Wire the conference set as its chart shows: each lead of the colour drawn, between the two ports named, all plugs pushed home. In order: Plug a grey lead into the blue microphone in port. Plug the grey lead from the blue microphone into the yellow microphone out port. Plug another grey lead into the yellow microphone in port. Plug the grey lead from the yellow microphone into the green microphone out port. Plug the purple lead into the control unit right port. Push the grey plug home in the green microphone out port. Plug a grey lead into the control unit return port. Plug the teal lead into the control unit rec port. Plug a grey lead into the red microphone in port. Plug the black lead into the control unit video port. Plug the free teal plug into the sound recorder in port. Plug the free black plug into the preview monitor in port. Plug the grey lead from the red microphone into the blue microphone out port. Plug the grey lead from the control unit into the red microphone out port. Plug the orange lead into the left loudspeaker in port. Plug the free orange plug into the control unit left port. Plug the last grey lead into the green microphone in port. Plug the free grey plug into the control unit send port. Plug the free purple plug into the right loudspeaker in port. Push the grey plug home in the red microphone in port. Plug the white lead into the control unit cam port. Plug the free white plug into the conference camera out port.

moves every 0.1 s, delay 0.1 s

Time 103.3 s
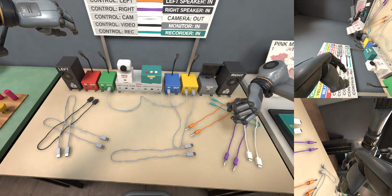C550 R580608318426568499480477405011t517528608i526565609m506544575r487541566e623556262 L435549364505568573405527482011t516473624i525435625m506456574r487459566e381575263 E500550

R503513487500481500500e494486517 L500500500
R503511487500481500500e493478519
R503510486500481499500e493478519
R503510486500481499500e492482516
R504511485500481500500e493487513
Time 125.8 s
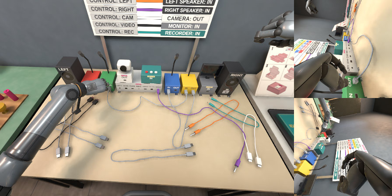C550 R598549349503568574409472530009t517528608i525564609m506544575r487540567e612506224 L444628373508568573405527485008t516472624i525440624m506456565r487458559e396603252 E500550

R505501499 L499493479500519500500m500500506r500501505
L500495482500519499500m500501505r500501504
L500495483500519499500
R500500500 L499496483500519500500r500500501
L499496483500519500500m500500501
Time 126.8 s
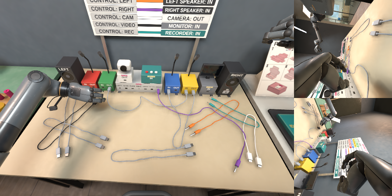C550 R602550348504568573408473530009t517528608i525564609m506544575r487540567e612506223 L445621351551568552416526548011t517473624i525435624m506456575r487460566e390596255 E500550

L500499483500519500500
L499499483500519500500
L499499483499519500500e499492513
L500500483499518500500
L501501483500518500500
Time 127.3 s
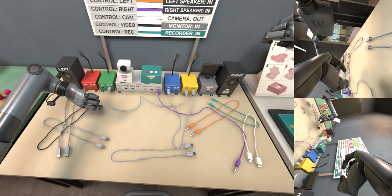C550 R602550348504568573408473530009t517528608i525564609m506544575r487540567e612506223 L445620341566568531438527574011t517473624i525435624m506456575r487460566e390593261 E500550

L501502482500519500500e499492511
L501502483500518501500e496486512
L500503483500518501500e496486511
L501504482500518500500e497487511
L501505481500518500500e497488511
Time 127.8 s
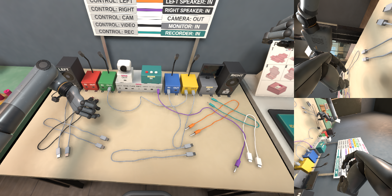C550 R602550348504568573408473530009t517528608i525564609m506544575r487540567e612506223 L446622330573568508466526590011t517473624i525435624m506456575r487460566e390588266 E500550

L501506481500519500500e498489511
L501509481499518501500e500491510
L502514481499517501500e501492509
L502521483500514500500e500492507
L502524486500511500500e500492508
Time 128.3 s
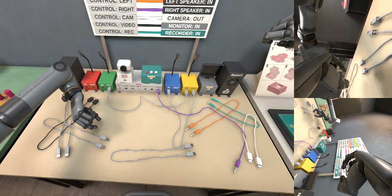C550 R602550348504568573408473530009t517528608i525564609m506544575r487540567e612506223 L446626319571568482498527596011t517473624i525435624m506456575r487460566e389583271 E500550

L501522491500507500500e501494507
L500517495e501497504
L500510497500501501500e501501501
hold
hold
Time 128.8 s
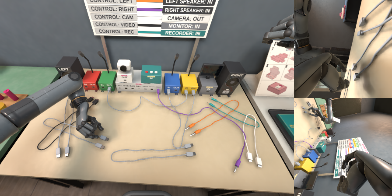C550 R602550348504568573408473530009t517528608i525564609m506544575r487540567e612506223 L447636314568568474509527596011t517473624i525435624m506456575r487460566e389580274 E500550

L500500500
hold
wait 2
L502507498
L504513497500499499500
L505515497500498499500
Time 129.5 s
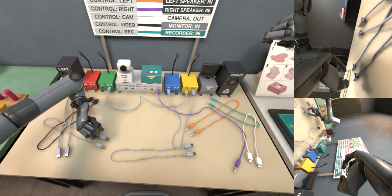C550 R602549348504568573408473530009t517528608i525564609m506544575r487540567e612506223 L447638313568568474509527596011t517473624i525435624m506456575r487460566e390581274 E500550

L503515499500498500500
L502513499
L501510499
L500507500
L500505500
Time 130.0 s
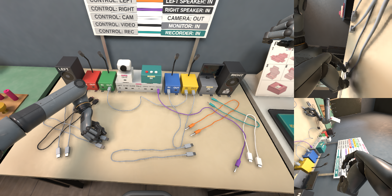C550 R602549348504568573408473530009t517528608i525564609m506544575r487540567e612506223 L449645312569568475508527596011t517473624i525435624m506456575r487460566e392585274 E500550

L500504500
Li500499501
Lt503497501i500503501
Lt502497501i499504500
Lt502496501i499506500
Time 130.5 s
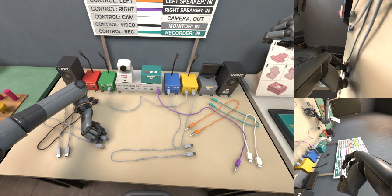C550 R602549348504568573408473530009t517528608i525564609m506544575r487540567e611506223 L448646313569568476507527596008t514470623i525436625m506456575r487460566e392585274 E500550

Lt502495500i499506500
Lt503494500i500506500
Lt503498499i500503499
Lt504488496i499512495m500500498r500500499
Lt504478492i498521490m500500497r500500497
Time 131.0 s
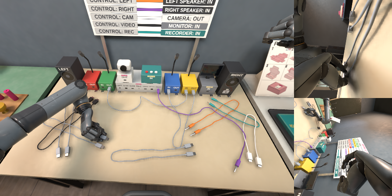C550 R602549348504568573408473530009t517528608i525564609m506544575r487540567e612506223 L448646313569568476507527596003t514468624i525440626m506456575r487460566e392585274 E500550

Lt505473489i498527486
Lm500500497r500500497
L500502500m500500497r500500497
Lt509476491i498526487m500500497
Lm500500497r500500497
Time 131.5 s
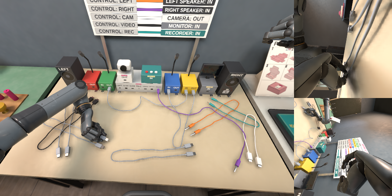C550 R602549348504568573408473530009t517528608i525564609m506544575r487540567e612506223 L448646313569568475508527596000t511463622i525441625m506456570r487460562e392585274 E500550

hold
Lm500500497r500499497
L500496500
L500486500501499501500m500500497r500499498
L500473500501498500500t510479492i498524488r500499498
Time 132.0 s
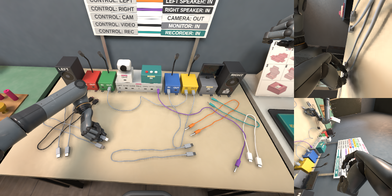C550 R602549348504568573408473530009t517528608i525564609m506544575r487540567e612506223 L449645312569568476507527596000t511464622i525442625m506456566r487459558e392585274 E500550

L500462499500497500500t509487496i499517493m500499498e486481494
L509461498500494500500t509489497i499514494r500499499e486481493
L523468498500489500500t508486496i499517493m500499499e488487489
L536483497499484499500t506481494i498519492e493497489
L543500497499482499500t505478492i498521490e497505490
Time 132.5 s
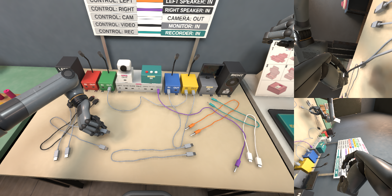C550 R602550348504568573408473530009t517528608i525564609m506544575r487540567e612506223 L455627312571569486493526596002t515467623i525441625m506455564r486457556e385577270 E500550

L547511497500482499500t505475491i498524489e501511491
L549514498500481499500t506473489i498526487
L551512500500481499500
L551507502500481500500
L551501504501481500500e507511501
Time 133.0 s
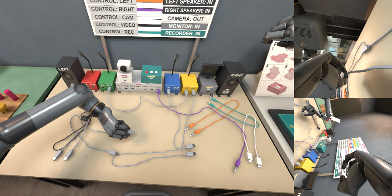C550 R602550348504568573408473530009t517528608i525564609m506544575r487540567e612506223 L482632312572568510462527588000t512465623i524442625m506455563r486457556e386583266 E500550

L552495507501482500500e508508506
L552491509500482500500e511508511
L552490510500482500500e513507515
L549490512501481500500
L544490514501481500500
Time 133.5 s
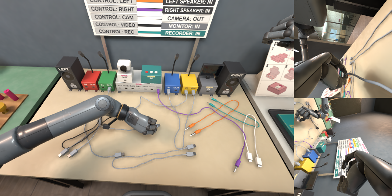C550 R602550348504568573408473530009t517528608i525564609m506544575r487540567e612506223 L509629317564569533434527571000t512465623i524442625m506455563r486457556e392588271 E500550

L535492518501481500500t510475490
L521495523501481499500e515516502
L507497527501481499500e514524490
L496500530501480499500
L490502533501480500500
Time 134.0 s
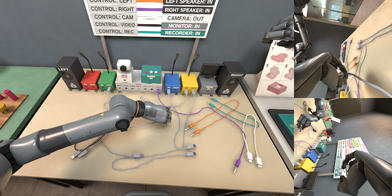C550 R602550348504568573408473530009t517528608i525564609m506544575r487540567e611506223 L521625330549569553415527544000t512465623i524442625m506455563r486457556e400594275 E500550

L488504534501480500500
L486504536501480500500
L486504535501481501500
L486504535501481501500e529525484
L485504535501480500500
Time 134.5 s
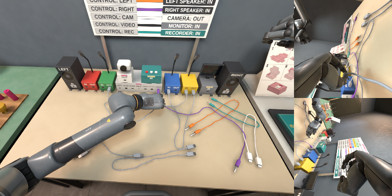C550 R602550348504568573408473530009t517528608i525564609m506544575r487540567e612506223 L514626349528569567405527513000t512465623i524442625m506455563r486457556e409607266 E500550

L486506536501480500500t511475490i498526487
L487510537501482501500
L490515533500486501500
L495521526500491501500
L499521519
